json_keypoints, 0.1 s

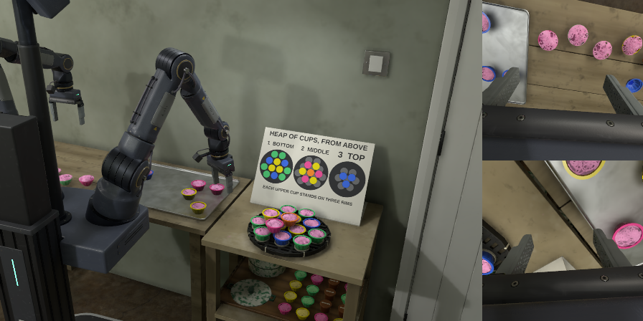R 401 -390 858, 9 -7 -99, 60 80 0, 78. L 411 251 1031, 0 0 -100, 0 100 0, 110. Base. Camera -1058 -902 1644, 87 27 -41, 30 -95 2
{"right": {"points": [389.3, -381.8, 977.0, 371.4, -429.6, 857.9, 429.6, -351.0, 857.7]}, "left": {"points": [410.8, 251.2, 1151.0, 410.5, 316.3, 1031.1, 410.5, 186.3, 1031.0]}, "base": [0.0, 0.0, 0.000]}

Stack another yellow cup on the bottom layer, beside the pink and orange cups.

{"right": {"points": [406.6, -330.6, 973.1, 390.2, -378.2, 853.6, 443.8, -296.4, 853.7]}, "left": {"points": [410.6, 251.5, 1151.0, 410.5, 316.5, 1030.9, 410.5, 186.5, 1031.0]}}
